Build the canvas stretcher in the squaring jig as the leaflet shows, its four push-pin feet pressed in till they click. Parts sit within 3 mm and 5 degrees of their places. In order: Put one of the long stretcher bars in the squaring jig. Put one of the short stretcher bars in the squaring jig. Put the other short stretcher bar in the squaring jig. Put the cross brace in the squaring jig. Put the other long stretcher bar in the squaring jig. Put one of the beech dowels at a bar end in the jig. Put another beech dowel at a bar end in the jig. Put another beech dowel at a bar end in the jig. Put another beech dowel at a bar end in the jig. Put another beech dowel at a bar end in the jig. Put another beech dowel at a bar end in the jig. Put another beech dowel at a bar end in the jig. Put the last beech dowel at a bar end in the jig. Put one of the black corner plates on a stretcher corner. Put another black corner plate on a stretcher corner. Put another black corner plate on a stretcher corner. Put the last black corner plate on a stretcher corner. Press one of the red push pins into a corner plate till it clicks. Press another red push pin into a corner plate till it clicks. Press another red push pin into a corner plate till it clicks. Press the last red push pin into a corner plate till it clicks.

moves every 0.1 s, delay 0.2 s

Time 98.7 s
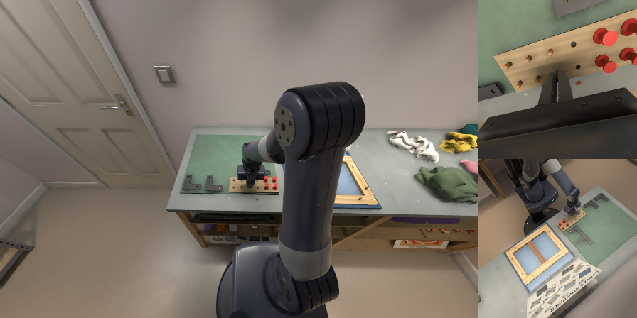C549 R514660345500600500600500498006e527534295

R549483511
R553491512
R554496511
R554499511
R554500512
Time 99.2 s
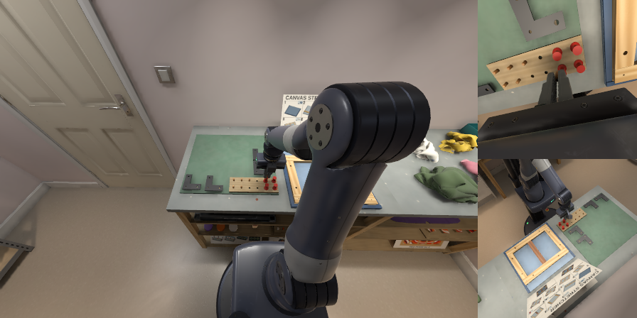C549 R534647350499600500600501498006e537531289

R554501512
R554501512
R554501512
R555501512
R553501511
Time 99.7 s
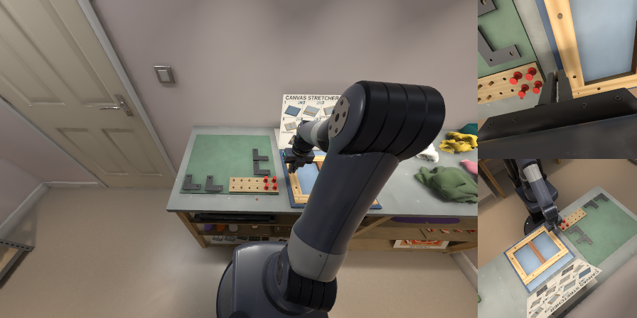C549 R566647357499600500600501498006e550534296

R554500511
R553500511
R554501512
R553501512
R553500512
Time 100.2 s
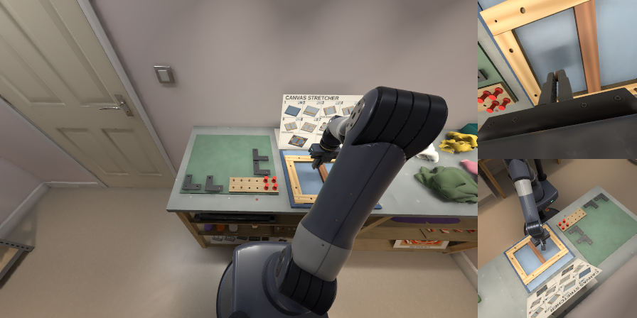C549 R592647362499600500600501498006e561540301

R553500511
R553501511
R553502511
R552504511501500499500
R551509511
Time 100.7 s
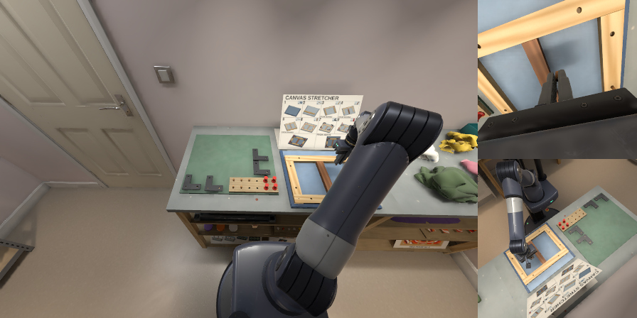C549 R621648369499600499600501498006e576551309

R546513510
R531517507
R517518503
R506511501
hold
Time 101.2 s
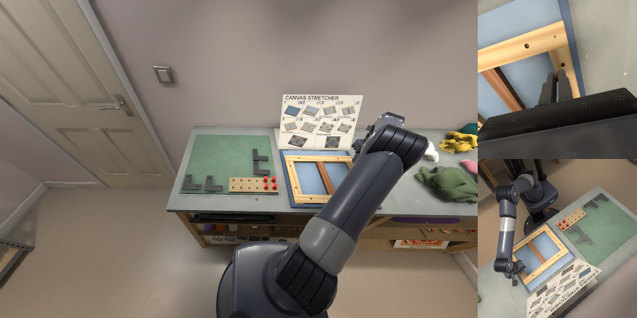C549 R646654374499600500600501498006e591569315

hold
hold
R500501498
R501504498
R500507498
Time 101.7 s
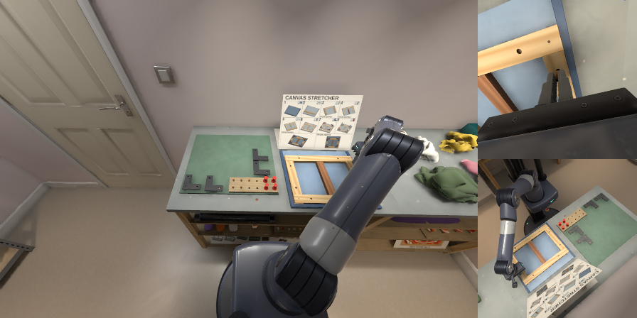C549 R648657374500600500600500498006e592572316

R499508499
R499508499
R499508499
R500505499
hold
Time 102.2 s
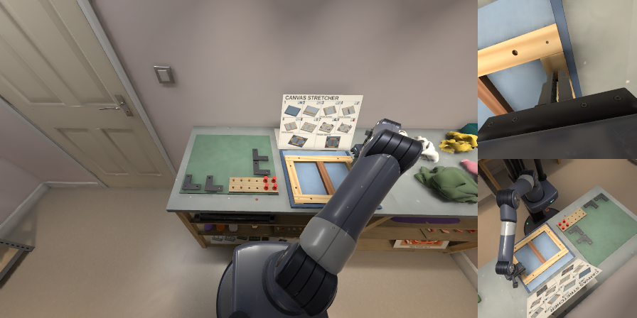C549 R648661374500600500600500498006e593574317

hold
R499499499
hold
hold
R500499500
R500499500500500500510
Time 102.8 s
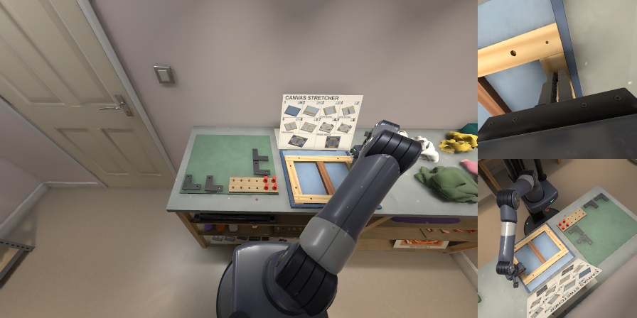C549 R648661374500600500600500498006e593573317

R500499499500500500509
hold
R499499499
R499496499
R499487499
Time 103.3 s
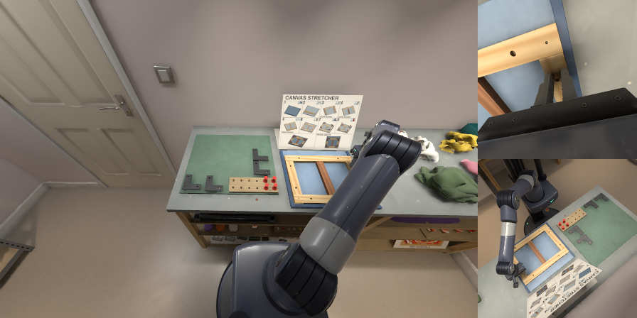C549 R648661374500600500600500498015e593574317

R494479499500500500503
R480475497
R465477494
R454483492
R449491491
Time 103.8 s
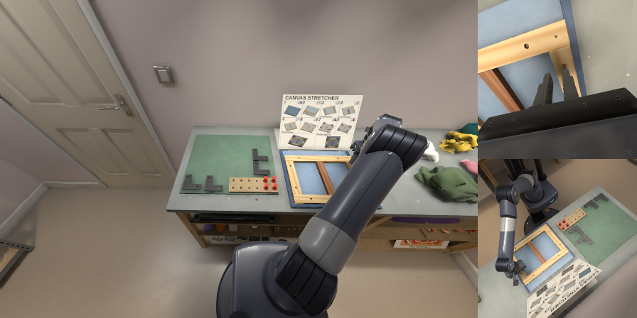C549 R640652373500600500600500498018e587564314

R447495491
R447497492
R448499492
R448500491
R448499491
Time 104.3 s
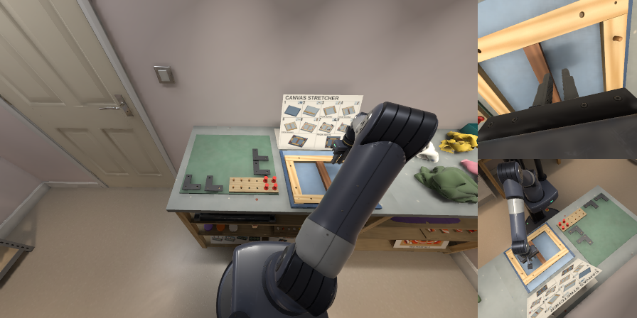C549 R615649369501600500600499498018e574551309

R448499492
R448500492
R448500492
R448499491
R448499491
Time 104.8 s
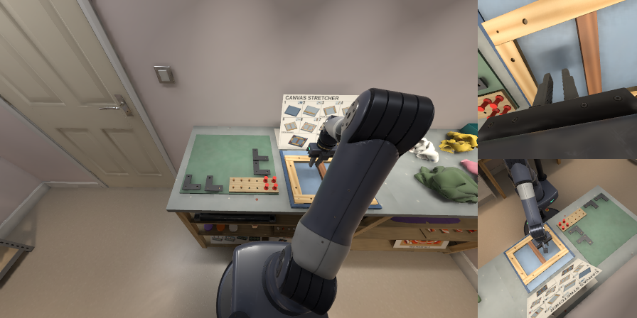C549 R586650365501600500600499498018e560541304

R448500492
R448500492
R449500492
R449500491
R449500491500500501500
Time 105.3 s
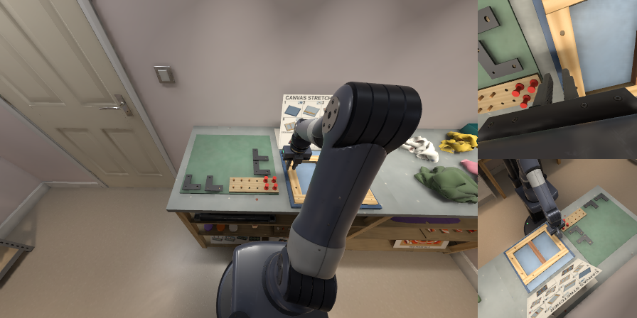C549 R555650361501600500600499498018e545535299

R448500492
R448501492
R448505492
R451509492
R457512493
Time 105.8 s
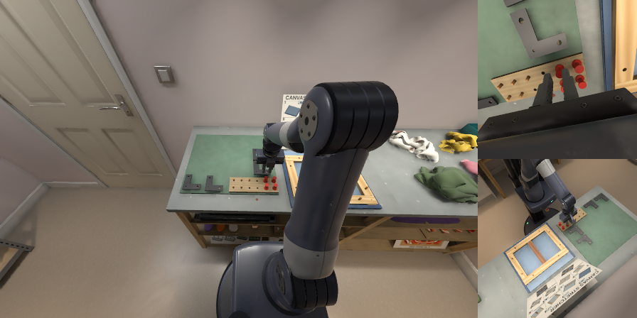C549 R530650357501600500600499498018e536534296

R471515495
R484515497
hold
R499502500
hold
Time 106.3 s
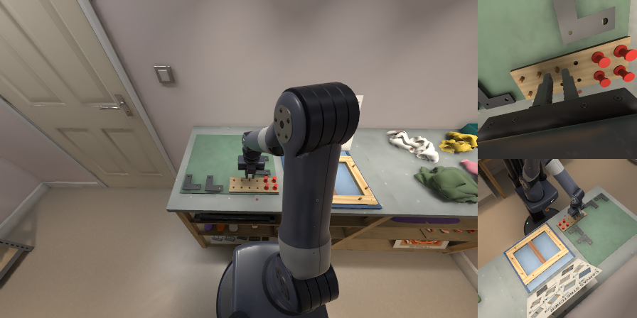C549 R513657355501600500600499498018e527536299

hold
R501499499
hold
R502499499
R502499499
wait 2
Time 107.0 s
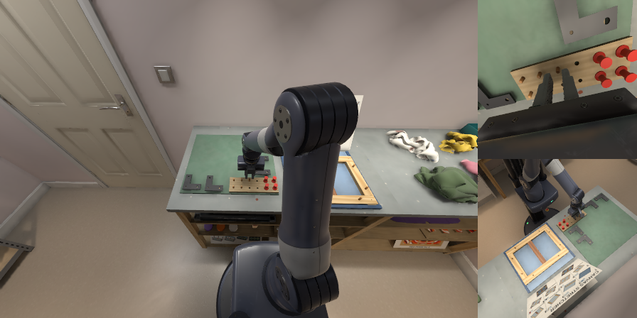C549 R513658355500600500600500498018e527536300

R501506499
R501513500
R501515500
R501512500
R501508499
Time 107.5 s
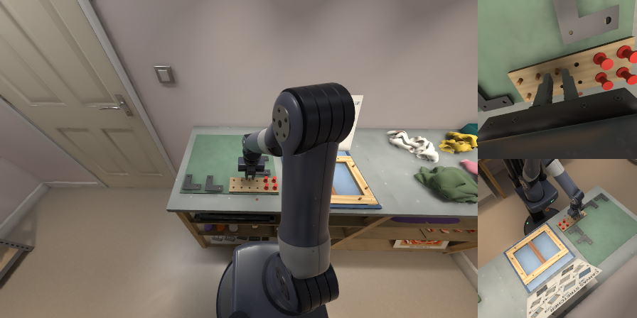C549 R514660355500600500600500498018e527538302

R500504499
R500501499
hold
R501499500500500500481
hold
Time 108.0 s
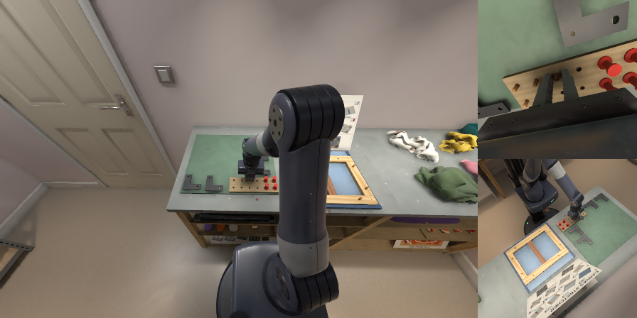C549 R514664355500600500600500498018e526539304

hold
hold
R501498499
R501489499
R503478500
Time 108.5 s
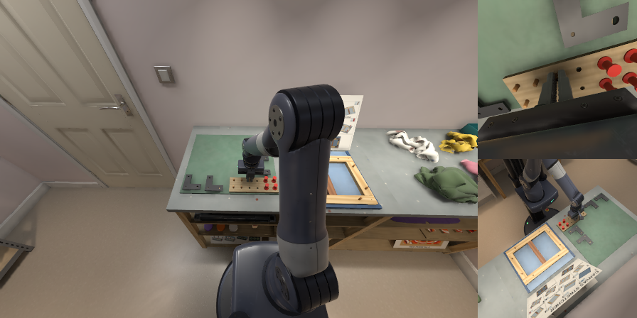C549 R514664355500600500600500498007e526539304

R512468503
R524465506
R537472510
R547482513
R552491514
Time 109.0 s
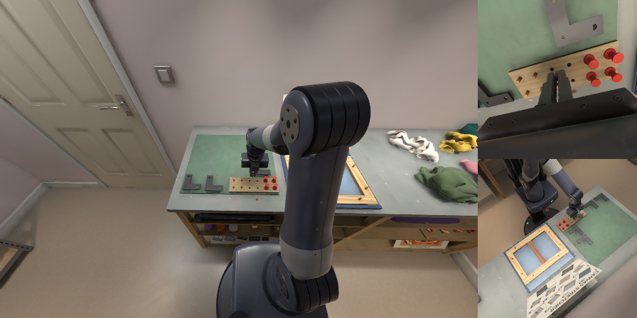C549 R519652357500600500600500498006e530535297

R554496514
R554499514
R552499514
R553500515
R552500515
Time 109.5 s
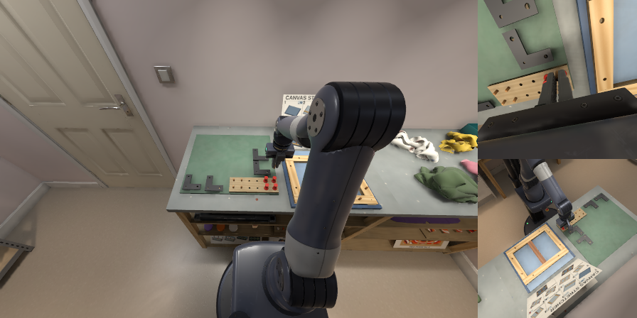C549 R545647364499600500600501498006e541535298

R553500514
R553500514
R553500514
R552500514
R553500514
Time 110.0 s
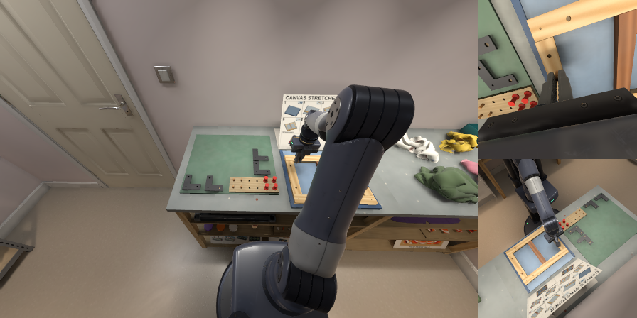C549 R574647372499600500600501498006e553540306

R552500514
R552500514
R552501514
R551502514
R551504514
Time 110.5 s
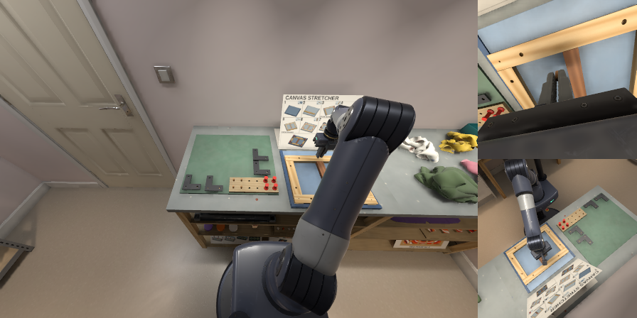C549 R603647379500600500600500498006e567550313

R550508514
R547513513
R533517508
R519518504
R507511502
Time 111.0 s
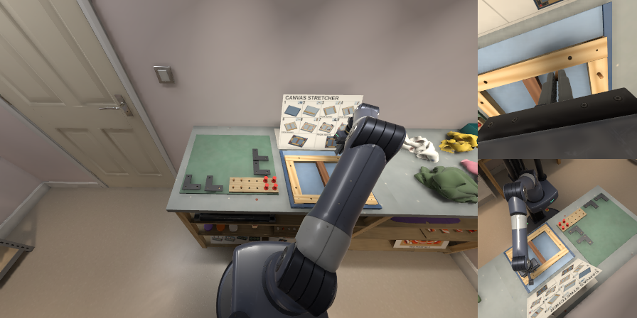C549 R632652387499600499600501498006e584572322

hold
hold
hold
hold
hold
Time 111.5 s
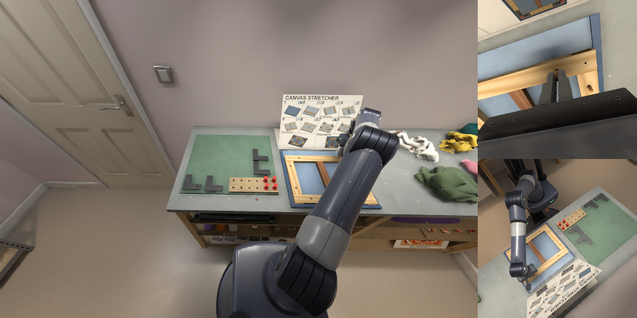C549 R635656388500600500600500498006e586575323

R499499499
R498499499
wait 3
R500502498
R500505498
R500507498
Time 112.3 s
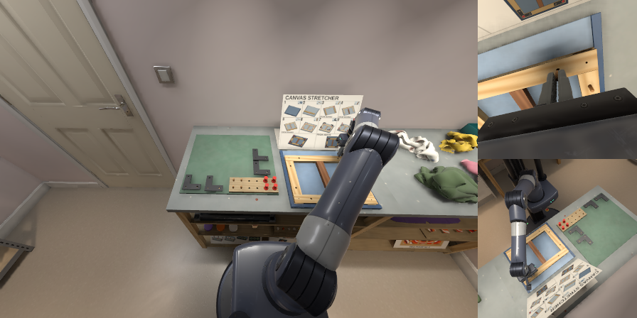C549 R634656388500600500600500498006e586575323

R500508499
R500508499
R500508499
hold
hold
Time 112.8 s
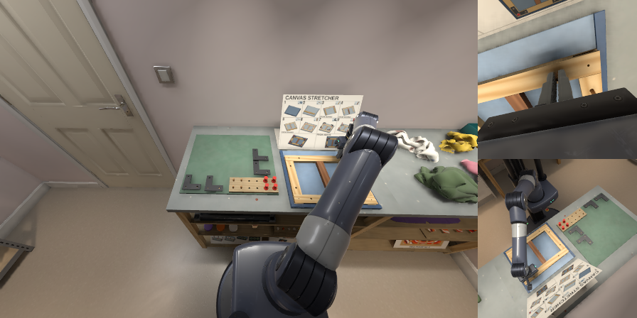C549 R635661388500600500600500498006e586576324

R499501499500500500510
R499501499500500500509
hold
R500499499
R500497499
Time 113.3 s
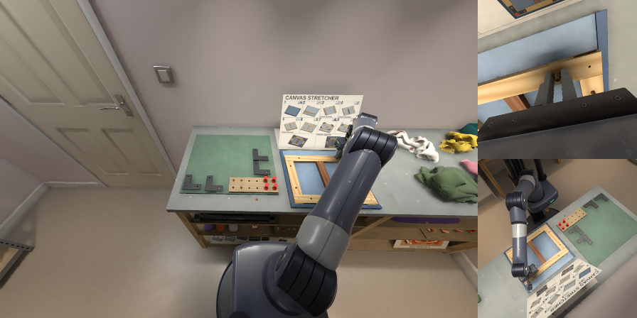C549 R635662388500600500600500498015e586577324

R500489499
R497480498500500500503
R484474494
R469475489
R458480485
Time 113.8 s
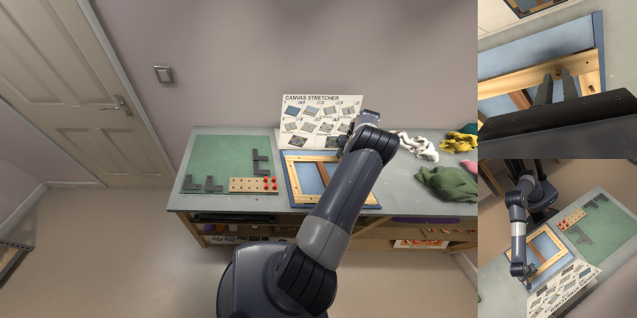C549 R632655387500600500600500498018e584572322

R452488483
R450495483
R449497482
R449499481
R449499482
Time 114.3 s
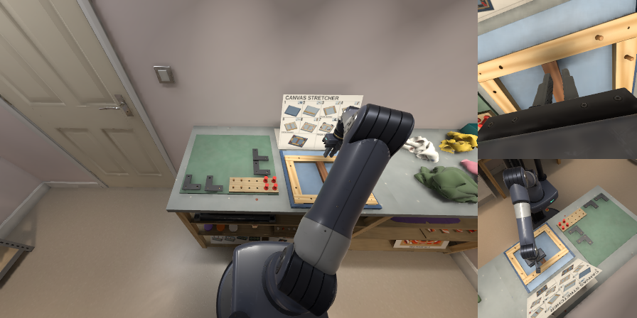C549 R610650380500600500600500498018e572555316

R449499482
R450499483
R449500482
R449500482
R449499482
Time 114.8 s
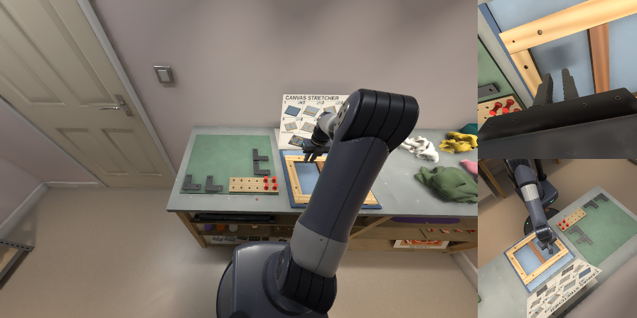C549 R582650371500600500600500498018e558543308

R450499483
R450500483
R450500482
R450500482
R449500482
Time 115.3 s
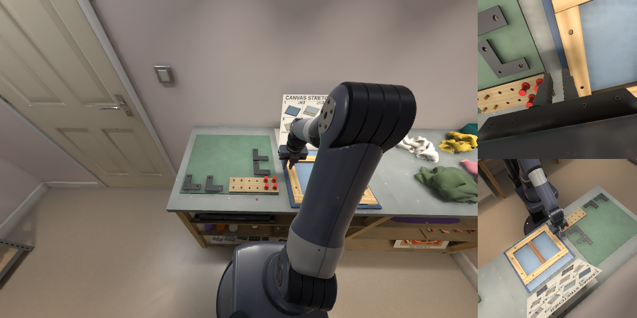C549 R555650362501600500600499498018e546536300

R449500483
R449500483
R450501483
R450503482
R451507483
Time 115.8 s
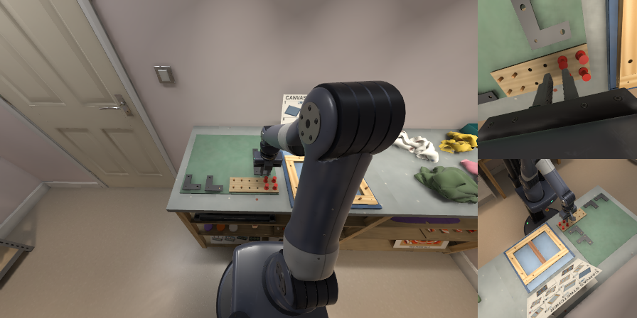C549 R524650352501600500600499498018e533532292

R454511484
R467515489
R481516494
R493510498
hold
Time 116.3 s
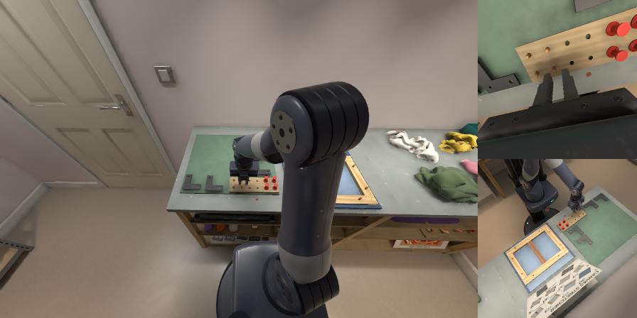C549 R504657345501600500600499498018e524534294

hold
hold
hold
R501500500
R502500500
hold
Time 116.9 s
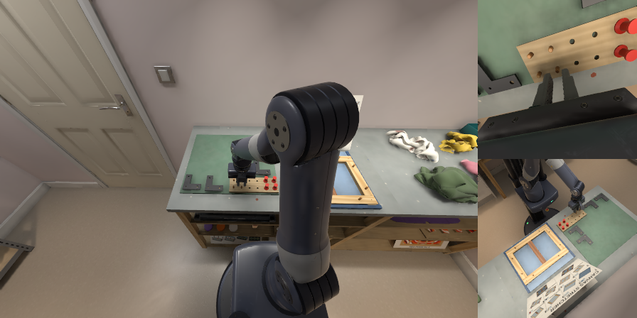C549 R504658345500600500600500498018e524534294

hold
hold
R500506500
R500513500
R501515500
R501512499
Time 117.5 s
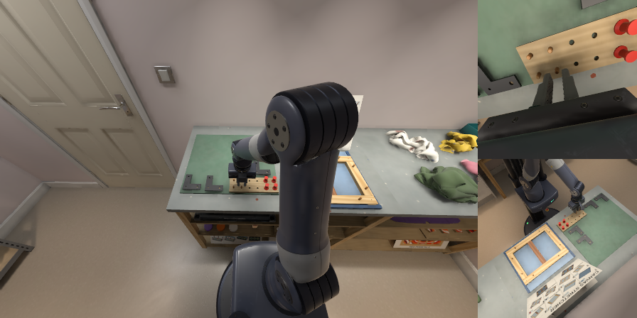C549 R504660346500600500600500498018e523536297

R501507499
R500504499
hold
hold
R501499500500500500481
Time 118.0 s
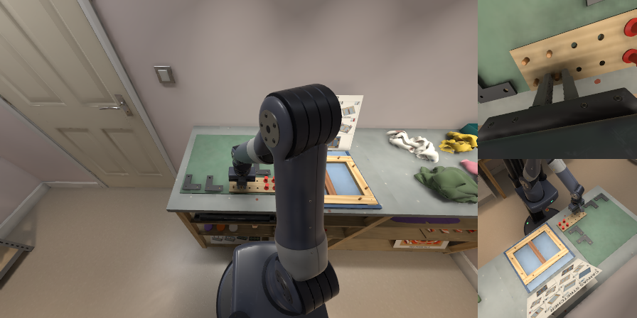C549 R504664346500600500600500498018e522537299

hold
hold
hold
R501498499
R501489499
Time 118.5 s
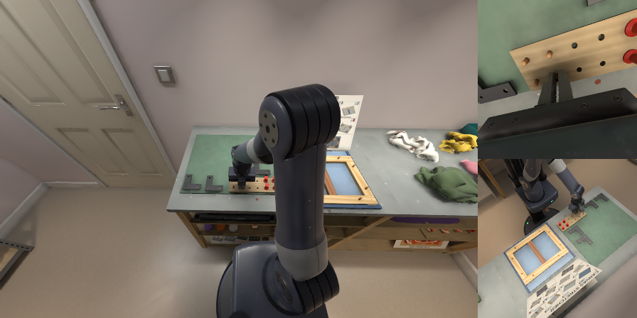C549 R504664346500600500600500498007e522537300

R502478500
R511469506
R522465512
R534472519
R543482523
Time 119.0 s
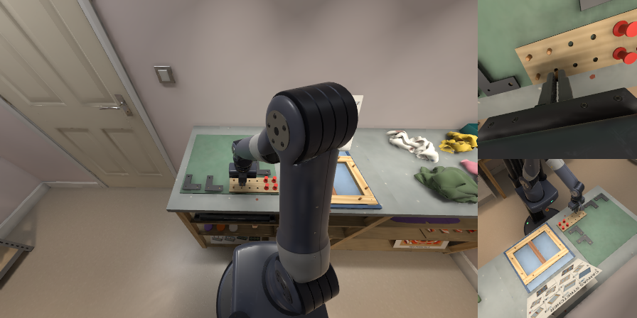C549 R506656347500600500600500498006e525534294

R546491526
R548495527
R548499527
R548500527
R547500526
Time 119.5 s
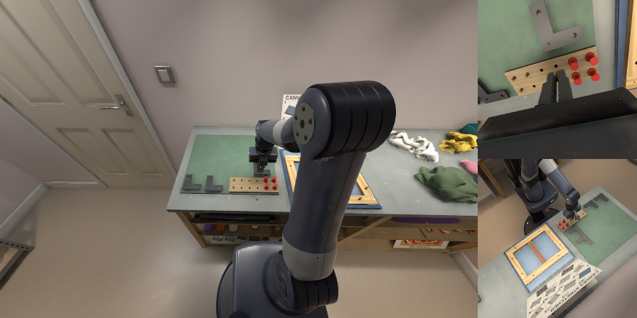C549 R530647360500600500600500498006e536534297

R548500527
R547501526
R547501526
R548502526
R547504527
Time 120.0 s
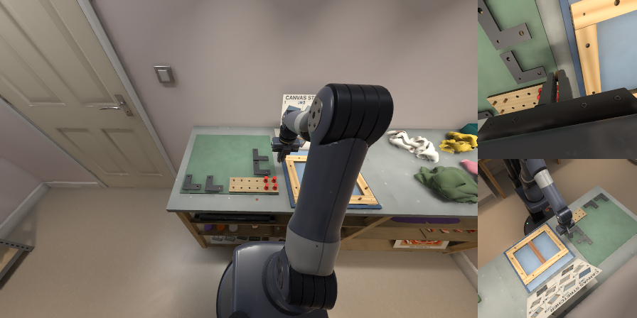C549 R553647373500600500600500498006e544539306

R546508526
R543513524
R530517516
R517518509
R507512503
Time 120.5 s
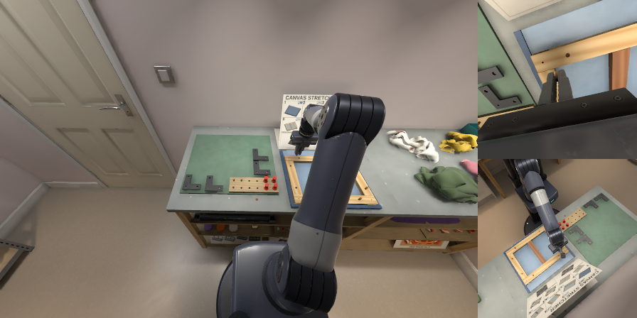C549 R578651387500600499600500498006e556550318

hold
hold
hold
hold
hold
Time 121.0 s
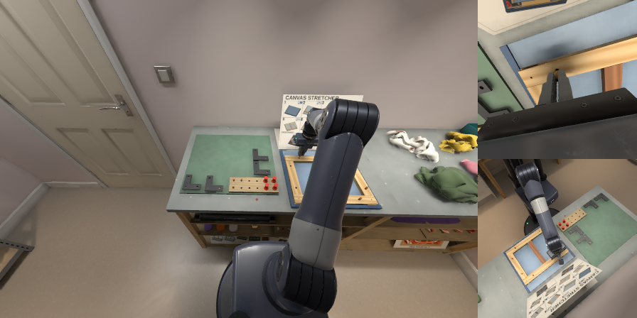C549 R583656390500600500600500498006e559554321

R499499499
R499499498
R499499498
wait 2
R500502499
R501505499
R501508499
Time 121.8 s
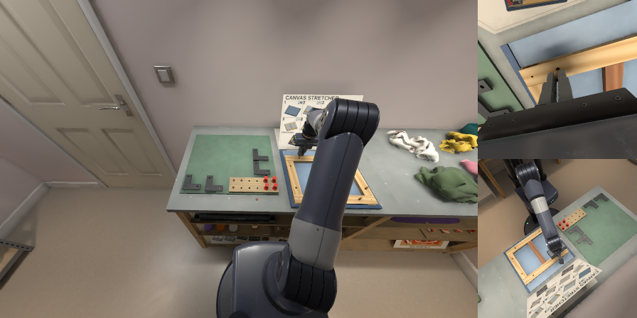C549 R582656389500600500600500498006e559554321

R500508499
R500508499
R500508499
hold
R500501499
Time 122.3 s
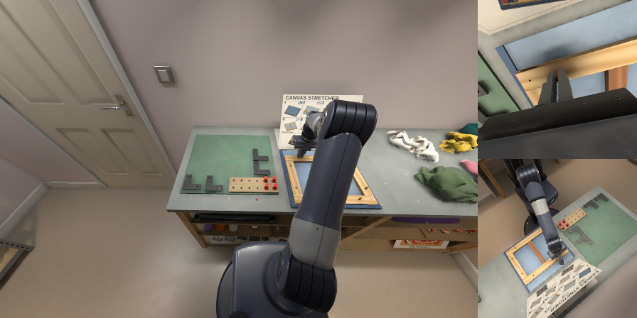C549 R582660389500600500600500498006e559556322

hold
hold
R500500499500500500510
R500500499500500500509
hold
hold
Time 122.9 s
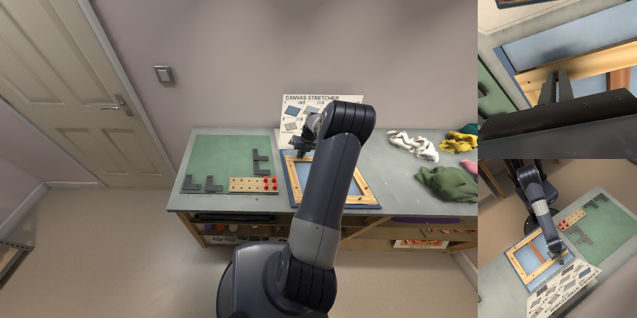C549 R582662389500600500600500498012e559556323

R500494499
R500485499
R493477496501500500503
R480474490
R467477484500500500500
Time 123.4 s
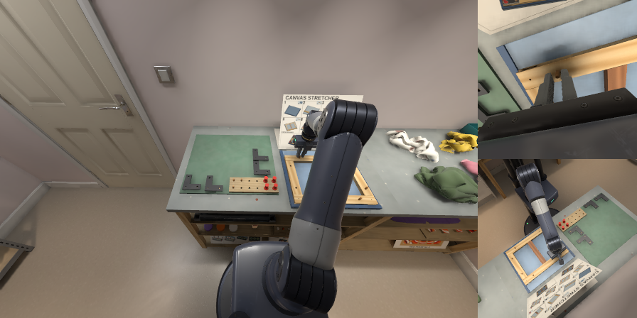C549 R582658389500600500600500498016e559555322

R459486481
R455493479
R454496479
R454498479
R454500479
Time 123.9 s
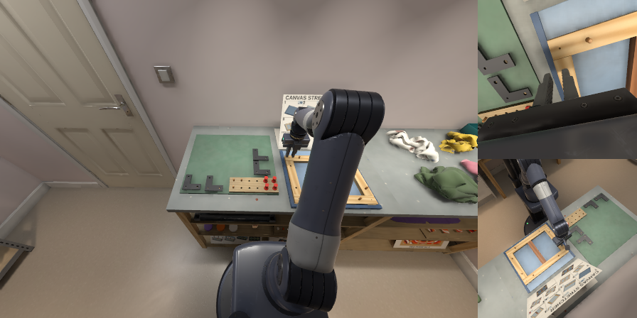C549 R562650381501600500600499498018e550545313

R455500478
R454500478
R455500479
R454500479
R455501479
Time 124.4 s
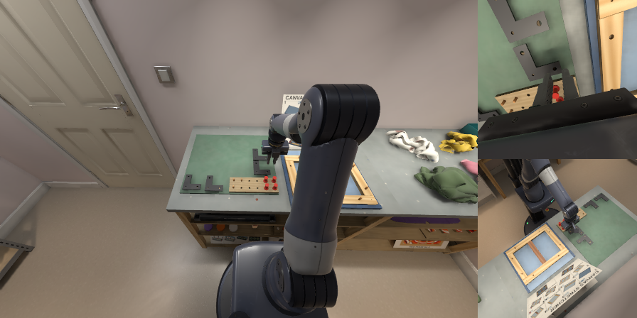C549 R537650370501600500600499498018e538538305

R454502479
R456506480
R458510480
R466513484
R478515489
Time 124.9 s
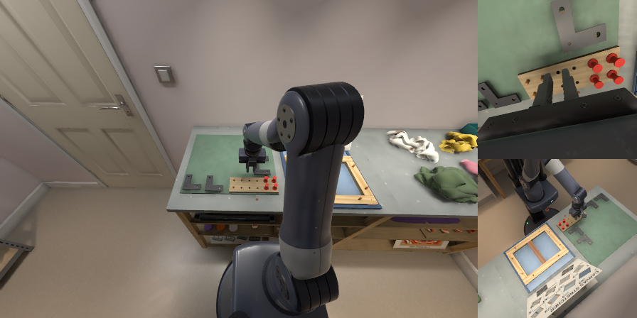C549 R512652359501600500600499498018e528536299

R489513494
R497506498
hold
hold
hold
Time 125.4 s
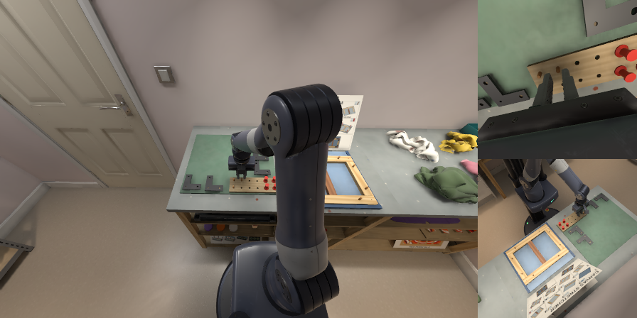C549 R504658355501600500600499498018e523538300

hold
R502499500
hold
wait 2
R501506500
R501513500
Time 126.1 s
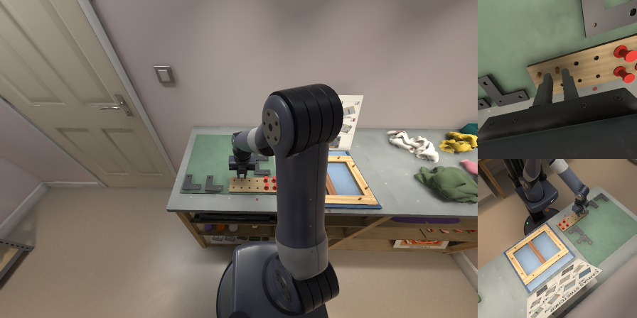C549 R504658355500600500600500498018e523537300

R501515500
R501512499
R501508499
hold
R500501499
